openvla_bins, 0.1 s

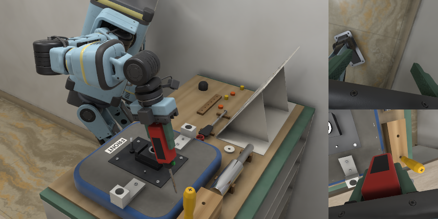R -4 88 885, 24 90 36, 81 2 -58, 42. L -212 175 2154, -3 79 61, 56 -49 67, 110. Base. Camera 1648, 0 -84 -54

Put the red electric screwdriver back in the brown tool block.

143 131 122 130 127 132 74 128 128 128 128 128 128 255 128 128 128
